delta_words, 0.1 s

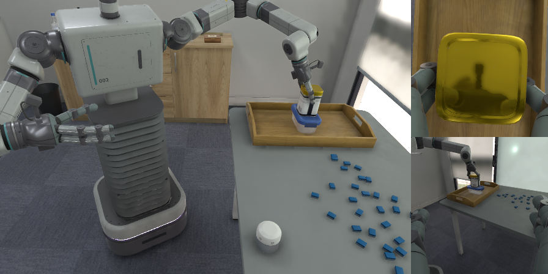R -249 316 539, 85 7 53, 53 -2 -85, 126, tips 0 -75 146, 12 74 147, -12 74 147. L 441 480 1025, 43 90 -1, -4 1 -100, 68, tips 0 44 145, 12 -40 147, -12 -40 147. Camera 1383, 0 56 83, 100 -1 0

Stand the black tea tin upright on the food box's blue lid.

R right 0 tipaway 0 L down 1 close 1t500501500i500499500m500499500
